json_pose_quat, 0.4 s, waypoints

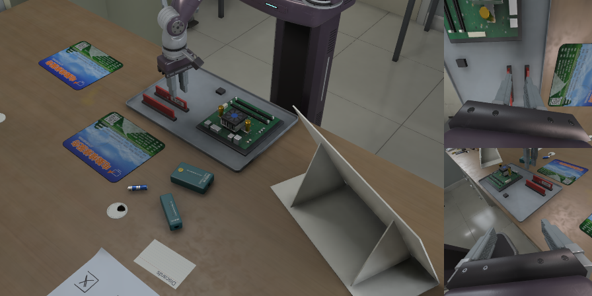R 274 -222 157, 40 70 -59, 88 -48 2, 94. L 531 51 103, 0 1 -100, 99 -13 0, 28. Base. Camera 1269 980 1002, -51 -51 -69, -71 70 0
{"right": {"position": [0.274, -0.222, 0.157], "rotation": [0.223, -0.765, -0.458, -0.395], "gripper": 0.094}, "left": {"position": [0.531, 0.051, 0.103], "rotation": [0.004, -0.753, -0.658, -0.001], "gripper": 0.028}, "base": [0.000, 0.000, 0.000]}

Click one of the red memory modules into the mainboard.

{"right": {"position": [0.275, -0.222, 0.157], "rotation": [0.223, -0.764, -0.458, -0.395]}, "left": {"position": [0.564, -0.009, 0.075], "rotation": [0.001, -0.678, -0.735, -0.001], "gripper": 0.032}}
